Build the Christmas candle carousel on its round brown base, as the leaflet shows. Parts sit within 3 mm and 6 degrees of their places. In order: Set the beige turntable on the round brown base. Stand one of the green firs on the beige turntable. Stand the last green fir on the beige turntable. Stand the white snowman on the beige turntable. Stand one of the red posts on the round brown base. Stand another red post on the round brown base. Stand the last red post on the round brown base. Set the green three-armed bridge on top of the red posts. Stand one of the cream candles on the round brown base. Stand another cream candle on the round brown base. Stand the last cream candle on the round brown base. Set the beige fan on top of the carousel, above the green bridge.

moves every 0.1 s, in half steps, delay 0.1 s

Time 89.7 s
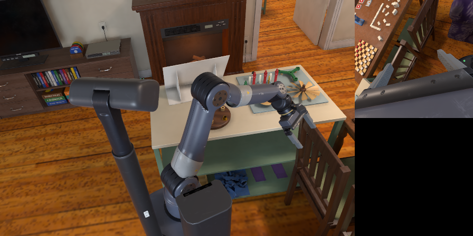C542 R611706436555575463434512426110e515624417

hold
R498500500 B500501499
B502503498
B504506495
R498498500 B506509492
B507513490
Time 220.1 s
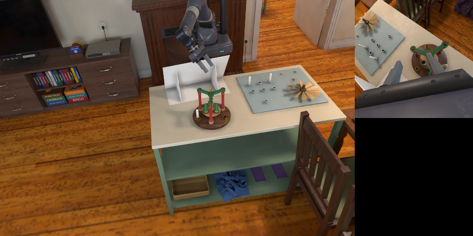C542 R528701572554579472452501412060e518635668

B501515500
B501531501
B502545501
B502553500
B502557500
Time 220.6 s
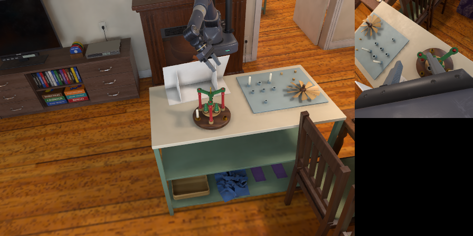C542 R543701573554579472452501412060e536635669

B502558501
B502553501
B502544500
B502533500
B501519500
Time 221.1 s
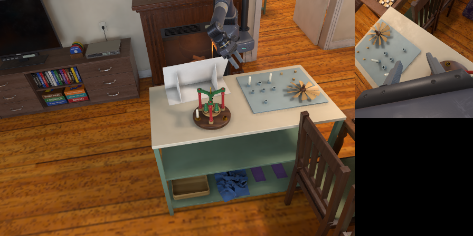C542 R570701575554579472452501412060e560635671

hold
hold
hold
hold
hold
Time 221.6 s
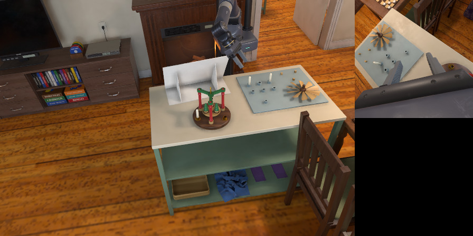C542 R574701575554579472452501412060e564635671

hold
hold
hold
R499506503e500508500
R499522503e500524500
R501538502e500538500
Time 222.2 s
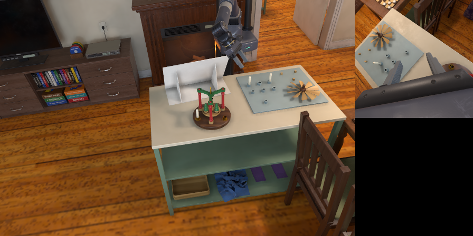C542 R574702575554579472452501412060e564635671

R501548502e499544498
R501550502e499544498
R499542503e500542500
R499538503e500542500
R499528503e501538502
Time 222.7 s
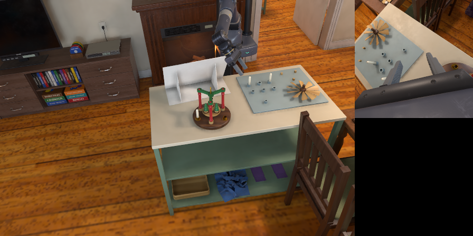C542 R574714575554579472452501412060e564646671

R499514503e501524502
hold
hold
hold
hold
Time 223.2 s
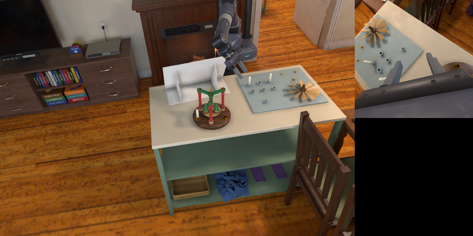C542 R574718575554579472452501412060e564652671

R508502507502502499500
R517504514502506499500
R527500529504512498500
R536500542506518499500
R543502549504526500500
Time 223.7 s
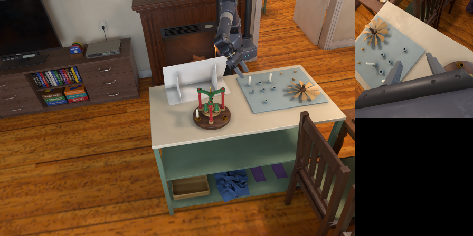C542 R578719578554579471448503415060e566648674

R546508555504532500500
R541512555503536501500
R539514550500536500500
R537516546497536499500
R533516544496536500500
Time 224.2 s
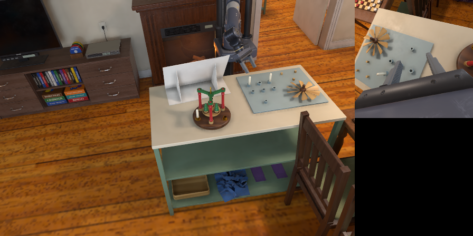C542 R590722593542580456423505436060e577633693

R533518544494536501500
R533520544491536500494
R535522543488536500500
R533522544488534500500
R534524545486532499500
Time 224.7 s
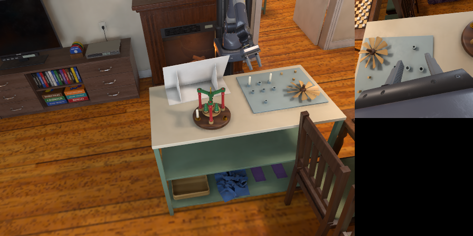C542 R599727603525576440407502463054e583628703

R536528549483532498500
R539530551480530497500
R544532551477526496500
R549536555475520496500
R551540559473514497500
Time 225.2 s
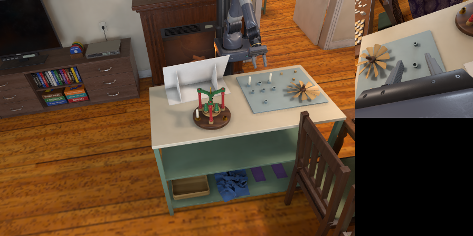C542 R610735617507564424400500491054e591627706

R555544563473508497500
R557546562476502497500
R555548554482496501500
R549548544488492502500
R533540523491494500500
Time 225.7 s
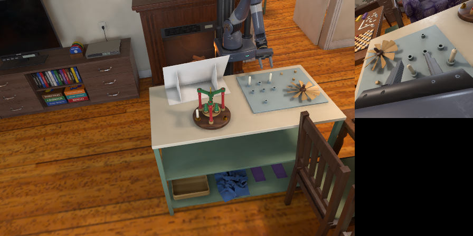C542 R624748633504546411400501496054e613637696

R518530504
R507514496
hold
hold
hold
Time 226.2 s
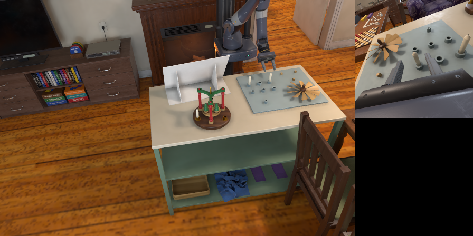C542 R630754636506542410400500494054e624645692

hold
R496500500
R495500498
hold
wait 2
R500512484
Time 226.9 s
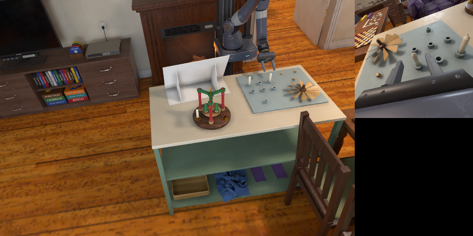C542 R629754635506543410400500494054e623645691

R501526465
R501530461
R501528465
R501526472
R500522479500500500478
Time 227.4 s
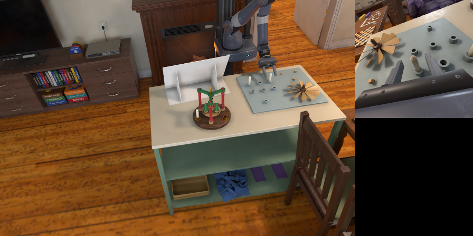C542 R630761627506543410400500494054e624651684

R499514485
R499508489
R498504496
hold
hold
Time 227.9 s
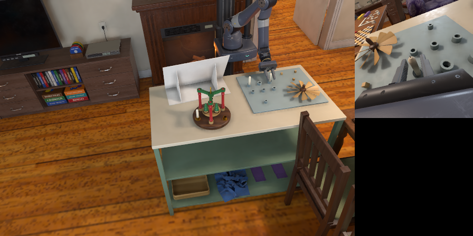C542 R630765623506543410400500494032e624655679

R499500503500500500478
hold
R498498501
hold
R498498501500500500495
hold
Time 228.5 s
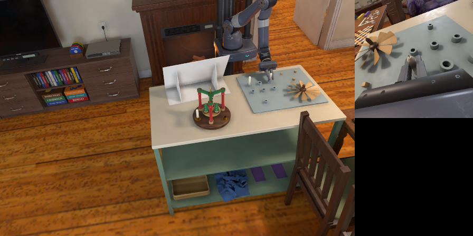C542 R630765623506543410400500494013e625655680

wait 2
R500490500
R500478500
R498458501
R495444498
R481438486499502498500
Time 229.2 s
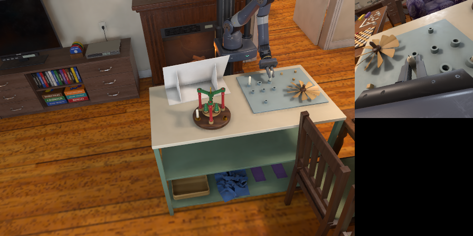C542 R630758623506543410400500494013e622651683

R464444467499508498500
R442460445500514500500
R428478430498520501500
R421490427498524501500
R419492428500526500500
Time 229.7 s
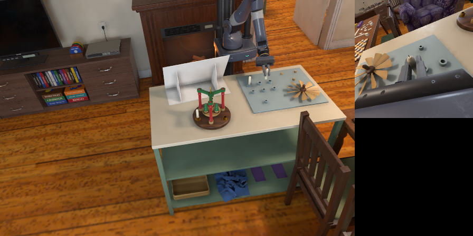C542 R615748608493542410400500508013e608643684

R418494429500530500500
R419494431500532500500
R420496430500532500500
R419496431500534500500
R419496431500536500500
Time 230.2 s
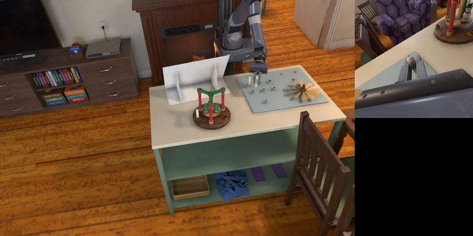C542 R595747590470542415406500533013e602646678

R420498432500536500500
R420498432500536500500
R421498434500536500500
R422498433500536500500
R423500435500534500500
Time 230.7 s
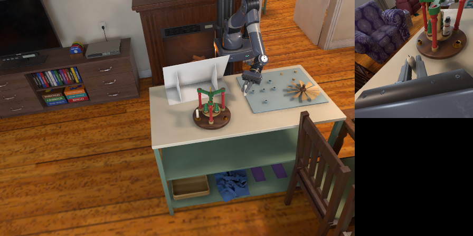C542 R571747569441543432424500566013e596658664

R422500433500532500500
R422500433498530501500
R423502435498526501500
R425506434500524500500
R433512436500518500500
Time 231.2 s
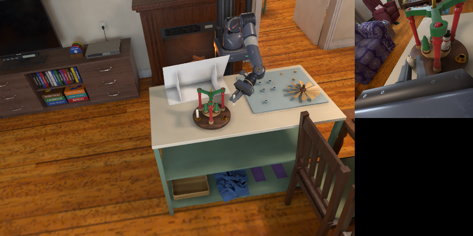C542 R552747552425543449443500582013e591674654

R444516448498512501500
R461520467498508501500
R480520484498506501500
R493512495
R497502499
